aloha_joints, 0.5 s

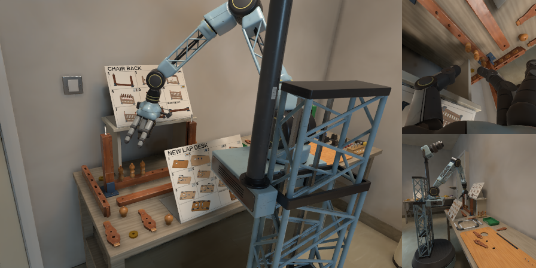R joints -2 34 44 115 -36 33 -75, 552 399 995, 10 17 -98, -81 59 2, 36, tips 0 -31 176, 30 122 159, 0 29 178, -30 124 158. Torso joints 533. Base. Camera -628 640 1469, 85 -38 -35, -39 -92 6
[-0.033, 0.592, 0.774, 2.010, -0.635, 0.574, -1.312, 0.24, 0.000, -0.031, 0.176, 0.030, 0.122, 0.159, 0.000, 0.029, 0.178, -0.030, 0.124, 0.158, 0.533, 0.000, 0.000, 0.000]

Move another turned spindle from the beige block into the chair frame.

[0.107, 0.581, 0.915, 1.809, -0.512, 0.963, -1.646, 0.24, 0.000, -0.031, 0.176, 0.030, 0.125, 0.157, 0.000, 0.028, 0.178, -0.030, 0.125, 0.157, 0.533, 0.000, 0.000, 0.000]
